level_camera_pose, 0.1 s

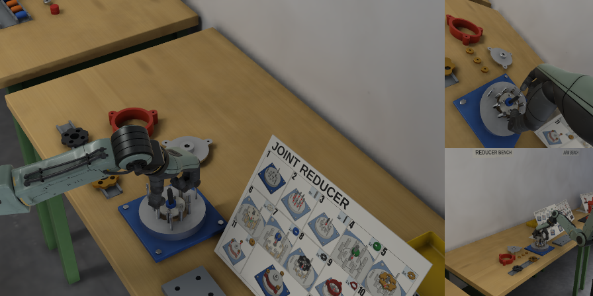R -111 1068 1074, 0 100 0, 61 0 79, 35, tips 21 19 134, 21 93 136, 8 52 90, -14 49 80. Base. Camera 1975, 0 66 76, 100 0 0
R472767519500600500561500579035t500500500i500500500m500500500r500500500 B500500500

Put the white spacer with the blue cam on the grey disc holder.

R472768519500600500561500579035
